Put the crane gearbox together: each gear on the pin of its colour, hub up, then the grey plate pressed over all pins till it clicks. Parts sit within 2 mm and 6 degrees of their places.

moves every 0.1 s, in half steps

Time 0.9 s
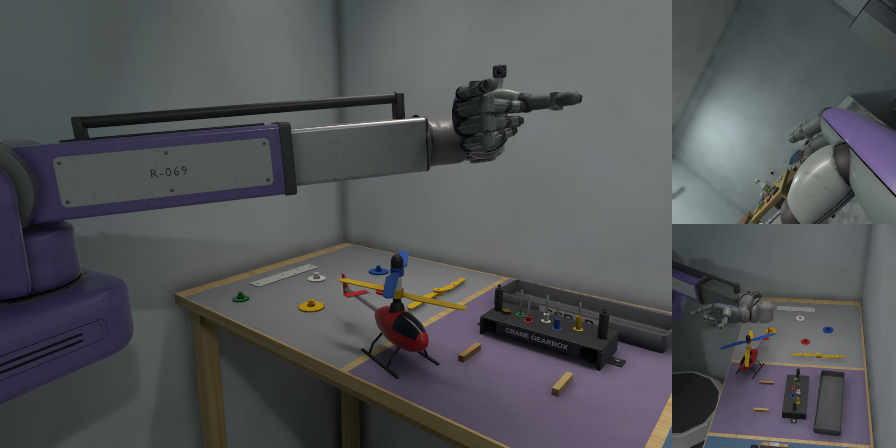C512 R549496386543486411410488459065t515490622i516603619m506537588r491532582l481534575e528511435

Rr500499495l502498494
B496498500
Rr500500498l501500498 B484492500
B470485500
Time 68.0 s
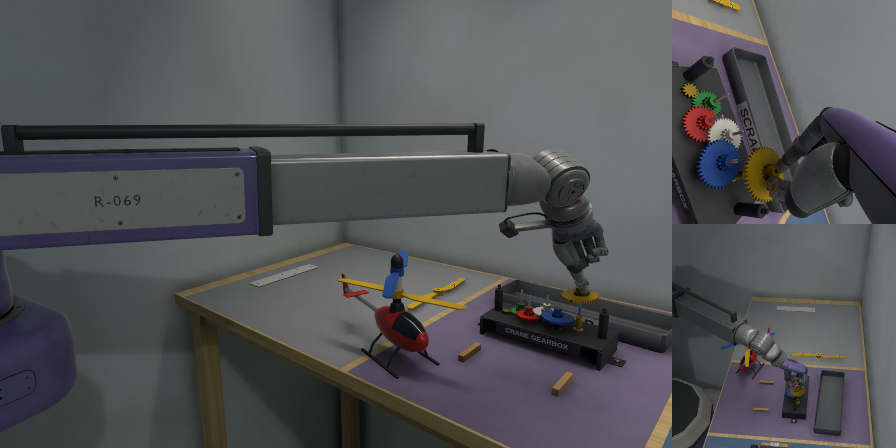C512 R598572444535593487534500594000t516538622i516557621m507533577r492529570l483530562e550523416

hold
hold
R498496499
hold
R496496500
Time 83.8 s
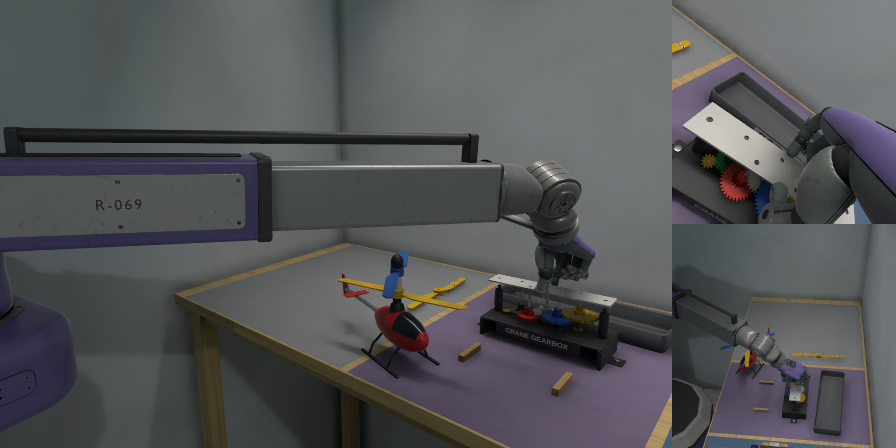C512 R587577450496600507570498572013t517525604i517572605m507532573r492529567l484530559e548526417

R496502499
R496506499
R498506499
R499506497
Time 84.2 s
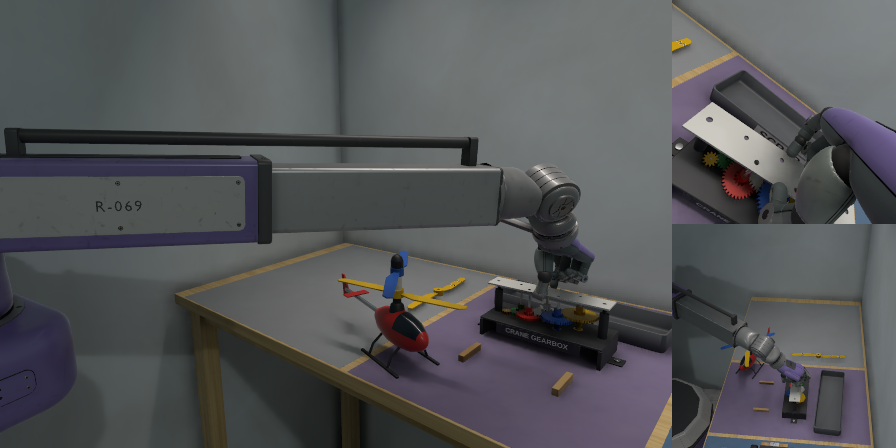C512 R587578450496600507570498572013t517525604i517572605m507532573r492529567l484530559e548527417

R498504499
R498504499
R498504499
hold
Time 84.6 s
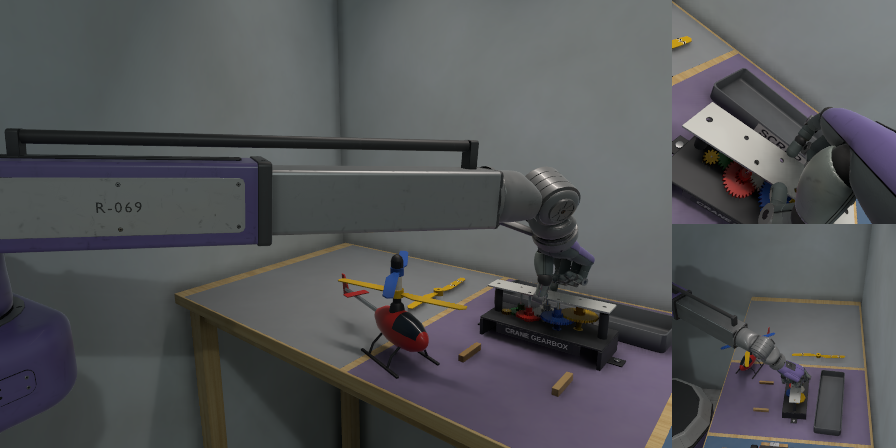C512 R587579450496600507570498572013t517525604i517572605m507532573r492529567l484530559e548529417

R498500499
hold
R498500499
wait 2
R498504499
R498508499
R498512499
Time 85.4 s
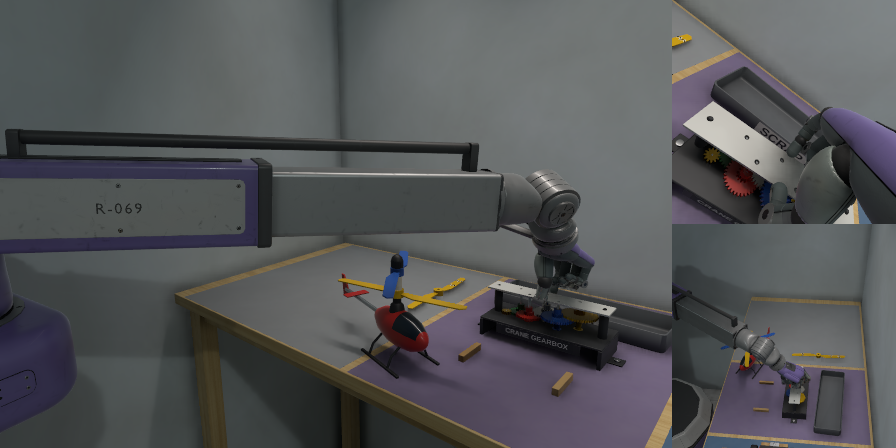C512 R587581450496600507570498572013t517525604i517572605m507532573r492529567l484530559e548530417

R498512499
R498514499
R498518499
R498522499
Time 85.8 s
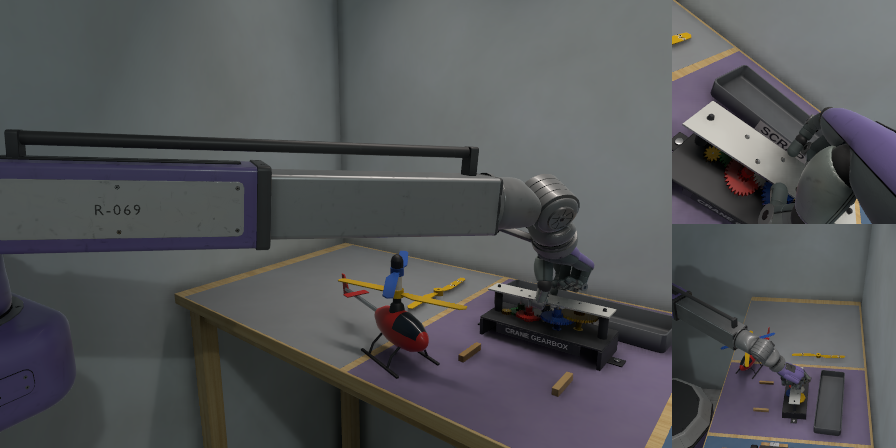C512 R587582450497600507570497572013t517524604i517572603m507532573r492529567l484530559e548531417

R498526499499500502500
R498530499
R498532499
hold
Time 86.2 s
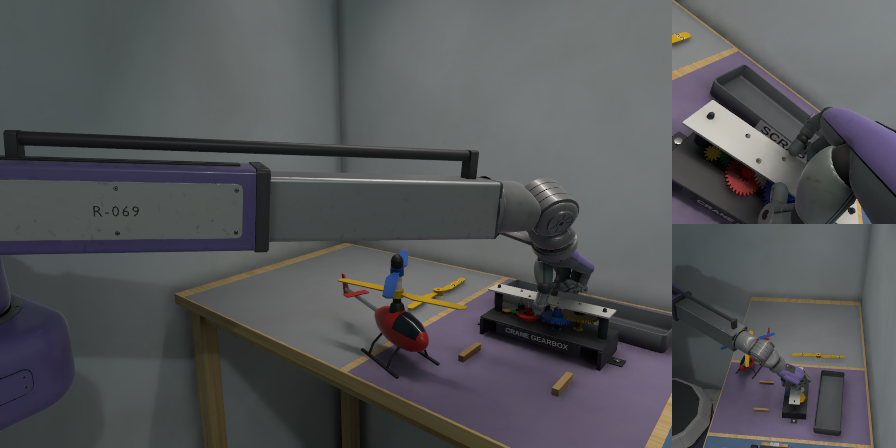C512 R587583450497600508570496571013t517524603i518572601m507532573r492529567l484530559e548532417

hold
hold
R496522499
R496514499
R496508499
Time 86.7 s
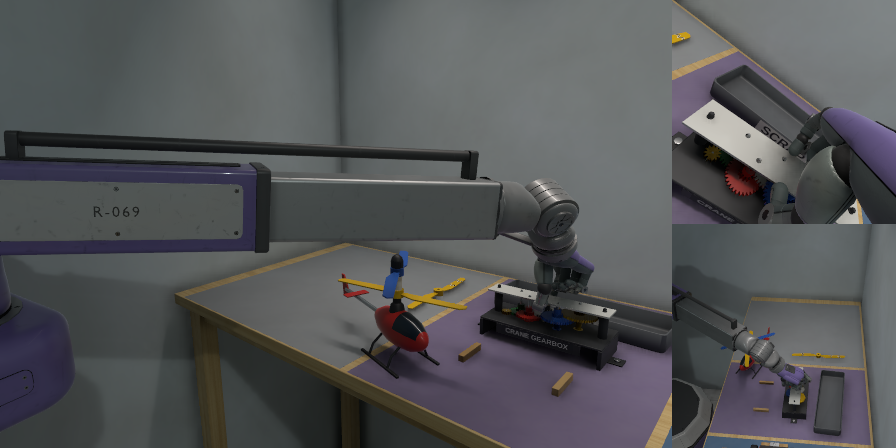C512 R587583450497600508570496571013t517525603i518572601m507532573r492529567l484530559e548532417

R496502499
R498496499
R498490499
hold
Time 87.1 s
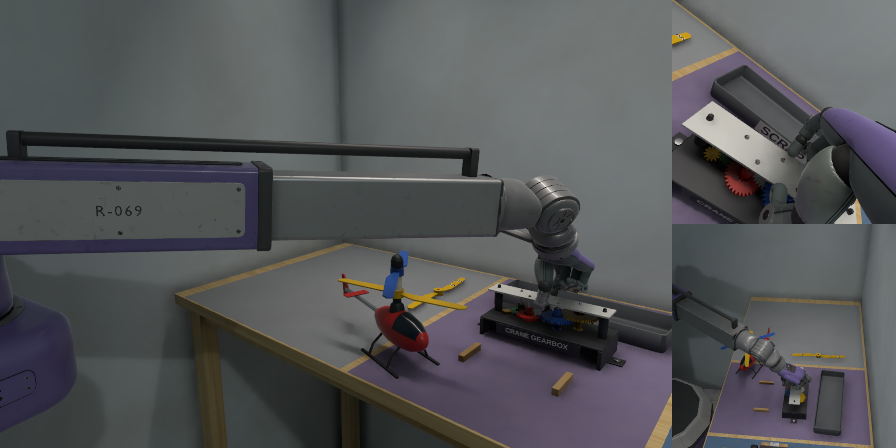C512 R587582450497600508570497571012t517525605i517571603m507532573r492529567l484530559e548531417

R496492499
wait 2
Rt500502499i500498500r500500499l500501500
R496494499t500499500i500500499r500500501l500500501
Ri500501500r499500500l500500501
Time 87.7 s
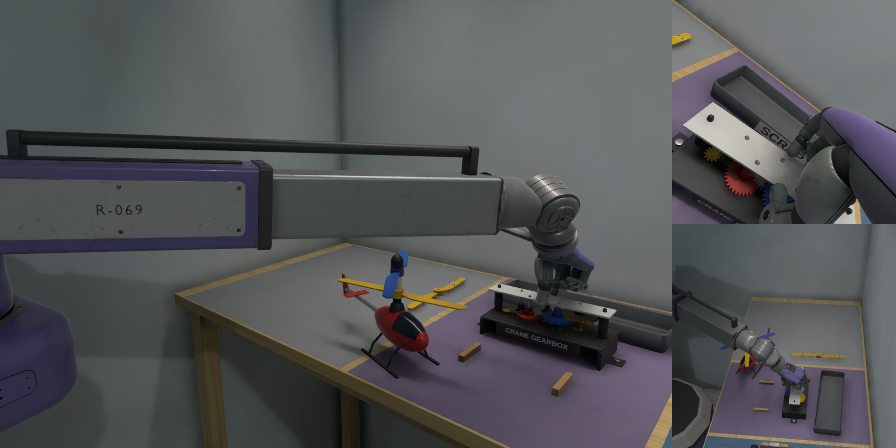C512 R587581450496600507570497571013t516525605i517572604m507532573r492529567l483531559e548531417

Rr500500499l500499500
Rt500498500i500501500m500500501r500501500l500500501
Rt499494501i499505501m500501507r500500503l500500504
Rt499491502i498509506m500502509r499501506l500501508
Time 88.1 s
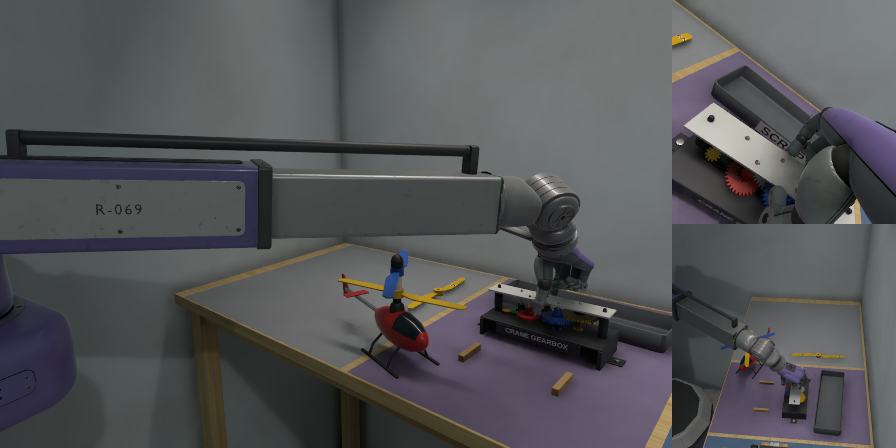C512 R587581450496600507570498572018t516521606i517575604m507533577r492529569l483530561e548530417

Rt499490505i498510509m500503509r499501506
Rt499493504i499506506m500503507r499502505l500501504
Rt499496502m500502505r500501503l500501502
R498486499i500500499r500501503l500501502
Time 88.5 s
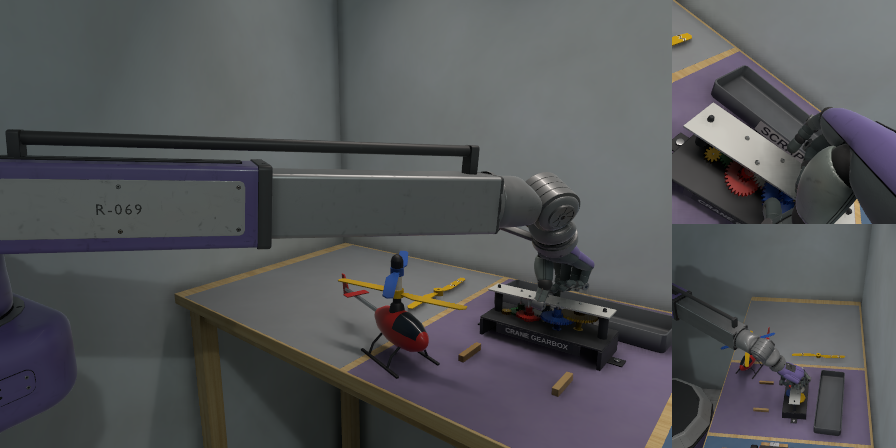C512 R587581450496600507570498572032t515512610i515583612m507536585r491531576l483531566e548530417

R498464499l500501502
R491438496497498497500l500501504
R475422493493492491500m500500501
R457422488487488484500
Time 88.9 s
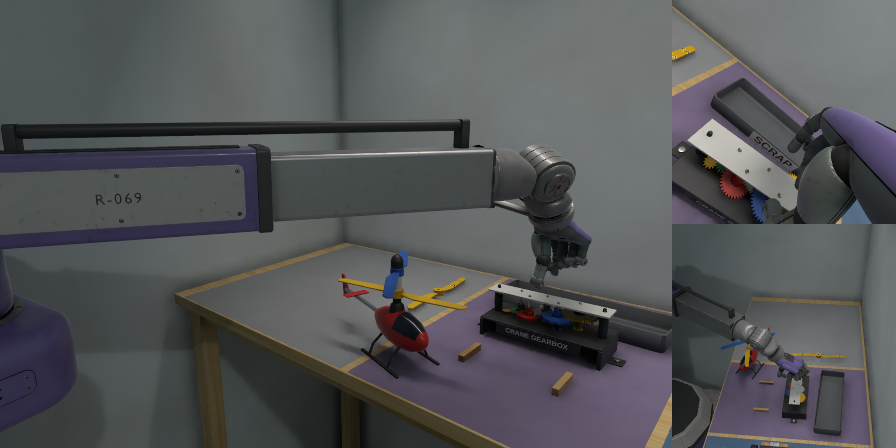C512 R584569449500600504567497574032t515512610i515583611m507536587r491531578l482532570e546521417

R444438483482484478500
R439454481479484475500l500500501
R437462481479482475500
R437464481479482475500
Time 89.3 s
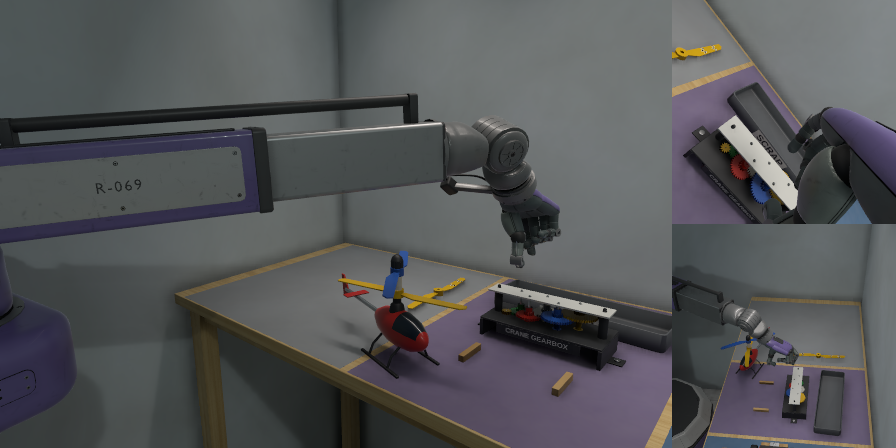C512 R573560445517598491558497582032t515512610i515583611m507536587r491531578l482532570e530512417

R439464479479482475500
R447468482481486478500
R460476487485488484500
R475486493
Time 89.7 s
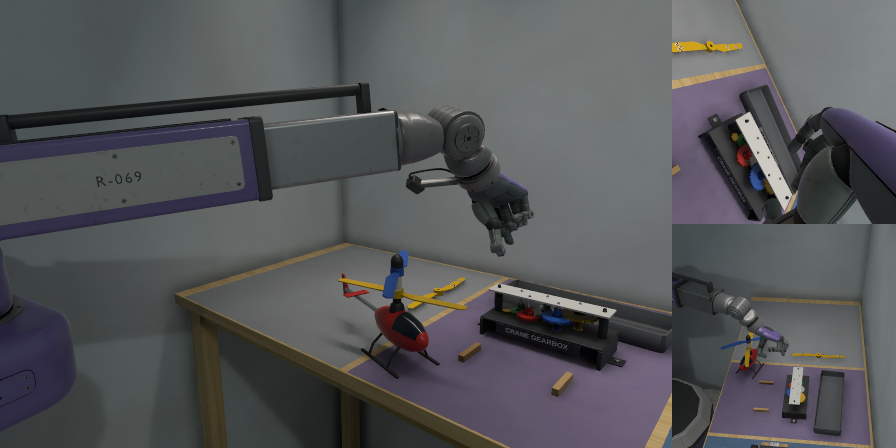C512 R564554441532593482549499587032t515512610i515583611m507536587r491531578l482532570e515508416

R489492496497496497500
hold
hold
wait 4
R499500497
